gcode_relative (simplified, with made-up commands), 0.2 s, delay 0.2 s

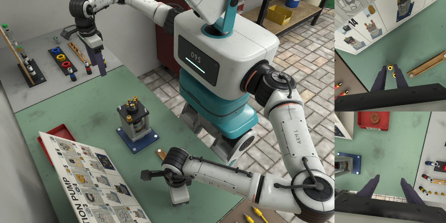R 377 -361 192, 0 0 -100, 4 -100 0, 77. L 401 237 28, 0 0 -100, -38 -93 0, 27. Base. Camera 574 458 815, -36 -54 -76, -82 57 -1

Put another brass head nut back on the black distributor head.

T2 G91 G1 X-0.1 Y0.1 Z-2.2
